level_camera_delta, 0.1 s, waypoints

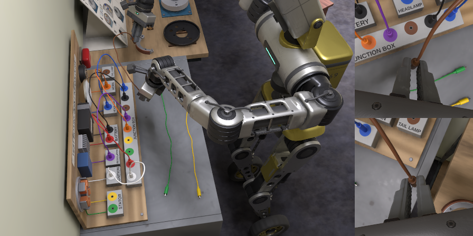R -180 1037 1159, -32 90 -31, -68 1 73, 10. L -130 1038 863, -37 91 21, 41 -4 91, 10. Base. Camera 1174, -1 81 59, 100 1 0

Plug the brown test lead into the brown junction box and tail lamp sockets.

R450515466496505499491 L464516520504497502490 B501500500
